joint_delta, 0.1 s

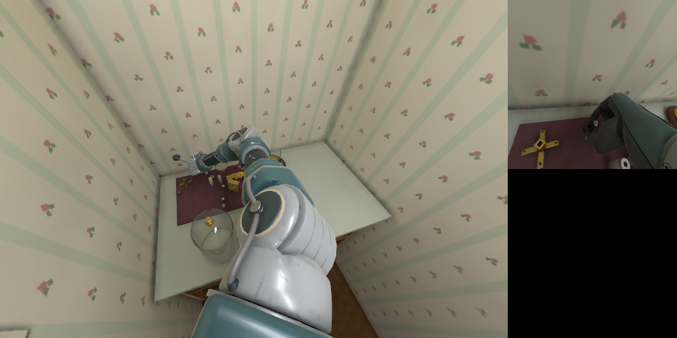R joints 50 59 -88 59 33 -44 132, 547 -573 70, 34 2 -94, 8 -100 0, 8, tips 15 30 124, 17 62 125, 7 44 64, -10 41 57, -22 41 52. Torso joints 912. Base. Head -73 49. Camera 78 -81 791, 20 -63 -75, -95 -30 0

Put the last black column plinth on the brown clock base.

R501583516602512448518492t502516495i502484495m500501499r499501500l500500500 B500500500
